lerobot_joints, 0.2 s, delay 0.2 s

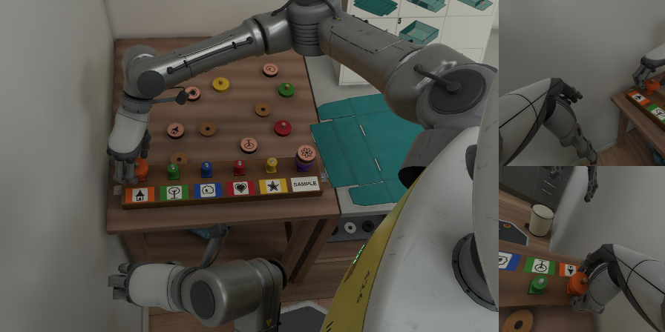R joints 52 47 -63 92 97 -58 -55, 607 -151 845, 1 -1 -100, -12 99 -1, 49, tips 13 18 134, 25 83 136, 7 83 135, -11 44 70. L joints 2 7 -57 134 -34 -105 80, 410 46 926, 19 -29 -94, -86 -51 -2, 104, tips 9 10 133, 25 -112 135, 6 -113 135, -11 -113 131. Torso joints 792. Base. Camera 202 209 1718, 19 -48 -86, -88 -47 7
{"right_j1.pos": 51.5, "right_j2.pos": 47.1, "right_j3.pos": -63.0, "right_j4.pos": 92.3, "right_j5.pos": 96.7, "right_j6.pos": -57.5, "right_j7.pos": -55.3, "right_grip.pos": 47, "right_thumb_x.pos": 13.3, "right_thumb_y.pos": 18.3, "right_thumb_z.pos": 133.8, "right_index_x.pos": 25.4, "right_index_y.pos": 83.2, "right_index_z.pos": 135.6, "right_middle_x.pos": 6.9, "right_middle_y.pos": 83.2, "right_middle_z.pos": 135.3, "right_ring_x.pos": -10.6, "right_ring_y.pos": 44.3, "right_ring_z.pos": 69.9, "left_j1.pos": 1.7, "left_j2.pos": 7.0, "left_j3.pos": -56.6, "left_j4.pos": 133.6, "left_j5.pos": -33.8, "left_j6.pos": -104.8, "left_j7.pos": 79.7, "left_grip.pos": 100, "left_thumb_x.pos": 8.8, "left_thumb_y.pos": 9.9, "left_thumb_z.pos": 133.1, "left_index_x.pos": 24.9, "left_index_y.pos": -112.4, "left_index_z.pos": 134.8, "left_middle_x.pos": 6.5, "left_middle_y.pos": -112.6, "left_middle_z.pos": 135.3, "left_ring_x.pos": -11.4, "left_ring_y.pos": -113.3, "left_ring_z.pos": 131.3, "t1.pos": 791.7, "forward.pos": 0.0, "left.pos": 0.0, "turn_left.pos": 0.0}

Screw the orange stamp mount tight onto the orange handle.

{"right_j1.pos": 52.4, "right_j2.pos": 45.8, "right_j3.pos": -62.4, "right_j4.pos": 89.5, "right_j5.pos": 100.4, "right_j6.pos": -61.4, "right_j7.pos": -62.3, "right_grip.pos": 47, "right_thumb_x.pos": 12.8, "right_thumb_y.pos": 18.3, "right_thumb_z.pos": 133.8, "right_index_x.pos": 25.4, "right_index_y.pos": 83.1, "right_index_z.pos": 135.6, "right_middle_x.pos": 6.8, "right_middle_y.pos": 83.0, "right_middle_z.pos": 135.2, "right_ring_x.pos": -10.6, "right_ring_y.pos": 43.2, "right_ring_z.pos": 70.9, "left_j1.pos": 1.6, "left_j2.pos": 7.1, "left_j3.pos": -56.6, "left_j4.pos": 133.6, "left_j5.pos": -33.7, "left_j6.pos": -104.8, "left_j7.pos": 79.7, "left_grip.pos": 100, "left_thumb_x.pos": 8.8, "left_thumb_y.pos": 9.9, "left_thumb_z.pos": 133.1, "left_index_x.pos": 24.9, "left_index_y.pos": -112.5, "left_index_z.pos": 134.8, "left_middle_x.pos": 6.5, "left_middle_y.pos": -112.5, "left_middle_z.pos": 135.3, "left_ring_x.pos": -11.4, "left_ring_y.pos": -113.3, "left_ring_z.pos": 131.3, "t1.pos": 791.7, "forward.pos": 0.0, "left.pos": 0.0, "turn_left.pos": 0.0}
